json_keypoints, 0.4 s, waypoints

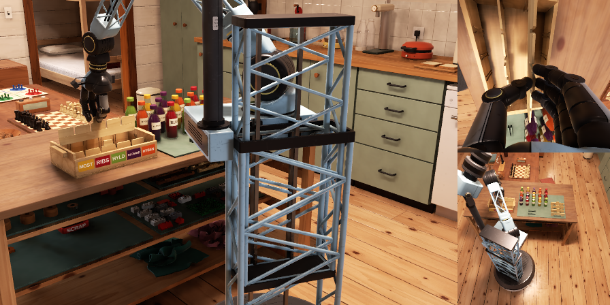R 560 474 968, 19 8 -98, 89 40 21, 0, tips 0 -14 175, 30 6 176, 0 10 179, -30 6 176. Base. Camera -1354 562 1464, 90 -28 -33, -30 -96 0
{"arm": {"points": [536.9, 464.5, 1085.5, 550.9, 469.6, 966.0, 568.8, 477.7, 970.1], "thumb": [0.0, -13.5, 175.1], "index": [30.3, 6.0, 176.1], "middle": [0.0, 9.9, 178.9], "ring": [-30.3, 5.9, 176.1]}, "base": [0.0, 0.0, 0.000]}

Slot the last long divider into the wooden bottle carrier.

{"arm": {"points": [536.7, 464.3, 1053.6, 550.9, 469.7, 934.2, 568.7, 477.7, 938.3], "thumb": [0.0, -6.8, 171.9], "index": [30.3, 5.6, 176.0], "middle": [0.0, 0.8, 175.5], "ring": [-30.3, 5.6, 176.0]}, "base": [0.1, 0.0, 0.000]}
